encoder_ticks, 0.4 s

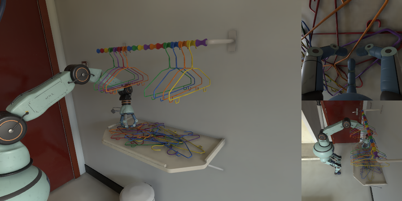R joints 0 50 63 -17 76 -28, 548 -71 13, -29 -28 -92, 76 51 -40, 22, tips 0 -19 133, 16 10 133, -17 9 132. Torso joints 247. Base. Camera -185 -890 490, 74 62 -27, 63 -78 -7
2050,2611,2764,1860,2918,1726,22,0,-19,133,16,10,133,-17,9,132,247,0,0,2048

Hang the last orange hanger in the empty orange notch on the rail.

2050,2611,2764,1860,2918,1726,9,0,-11,133,9,6,133,-10,6,133,247,0,0,2048
